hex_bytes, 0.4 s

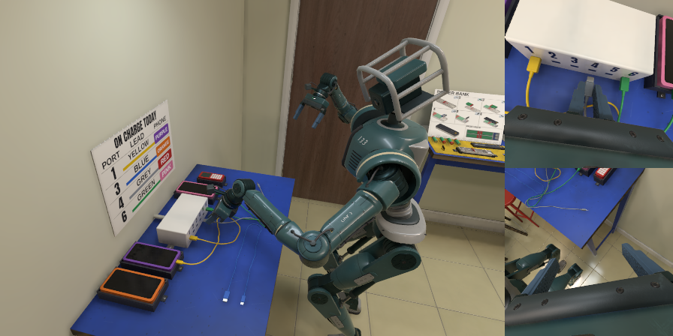R 261 524 1281, -46 82 -34, -60 0 80, 110. L -128 739 837, -58 80 15, 23 -2 97, 15. Base. Camera 782, 2 52 85, 100 -4 0

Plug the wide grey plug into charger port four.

80080080080080080000087B80786282180D812FFF800800800
